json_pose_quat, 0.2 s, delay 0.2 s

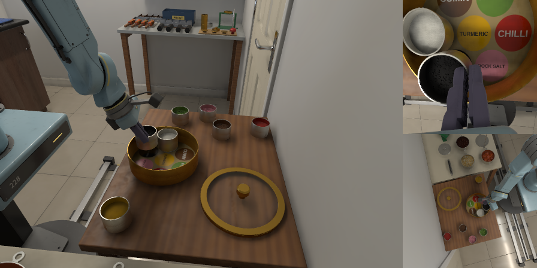R 476 70 77, 45 9 -89, 20 -98 0, 3. Base. Camera 649 -412 450, -4 81 -59, 100 8 4
{"arm": {"position": [0.476, 0.070, 0.077], "rotation": [0.022, -0.966, -0.097, -0.237], "gripper": 0.003}, "base": [0.000, 0.000, 0.000]}

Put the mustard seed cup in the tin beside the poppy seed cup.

{"arm": {"position": [0.477, 0.073, 0.050], "rotation": [0.020, -0.966, -0.098, -0.237], "gripper": 0.000}}
